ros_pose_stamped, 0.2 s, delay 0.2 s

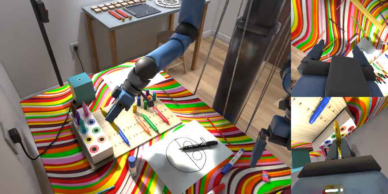R 587 -227 138, 60 -26 -76, 66 69 29, 14. L 507 281 249, 34 9 -94, 26 -97 0, 94. Base. Camera 905 205 711, -57 -47 -67, -64 77 0
right_pose: {position: {x: 0.5874, y: -0.2271, z: 0.1383}, orientation: {x: 0.392, y: 0.851, z: 0.009, w: 0.350}}
right_gripper: {position: 0.0145}
left_pose: {position: {x: 0.5073, y: 0.2813, z: 0.2491}, orientation: {x: -0.976, y: -0.130, z: -0.175, w: 0.023}}
left_gripper: {position: 0.0940}
base: {forward: 0.0000, left: 0.0000, turn_left: 0.000}

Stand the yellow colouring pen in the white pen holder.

right_pose: {position: {x: 0.6351, y: -0.2438, z: 0.1499}, orientation: {x: 0.270, y: 0.855, z: -0.033, w: 0.441}}
right_gripper: {position: 0.0005}
left_pose: {position: {x: 0.5074, y: 0.2814, z: 0.2492}, orientation: {x: -0.976, y: -0.130, z: -0.175, w: 0.023}}
base: {forward: -0.0001, left: 0.0001, turn_left: 0.000}
